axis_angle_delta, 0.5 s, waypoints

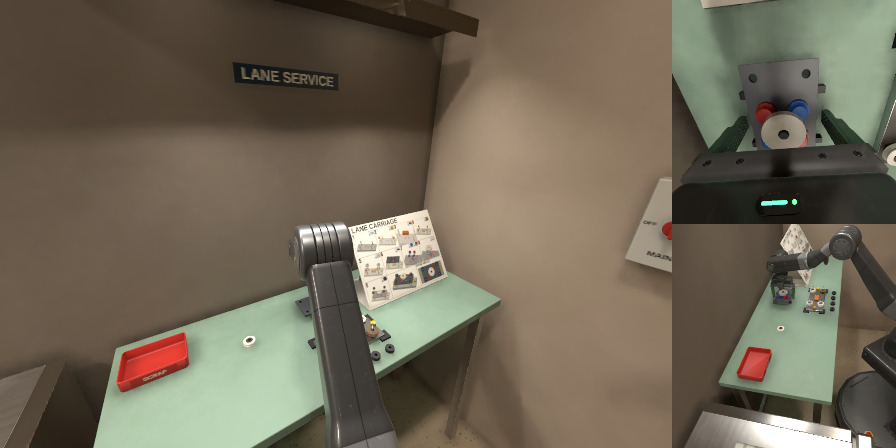R 649 306 18, 0 0 -100, -67 -74 0, 106. Base. Camera -79 29 606, 90 27 -35, 29 -96 0

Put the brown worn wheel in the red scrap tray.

position: -0.4 -0.7 6.2; rotation: 0.01 -0.10 0.99 3.3; gripper: 7.1
base: 0.0 0.0 0.0
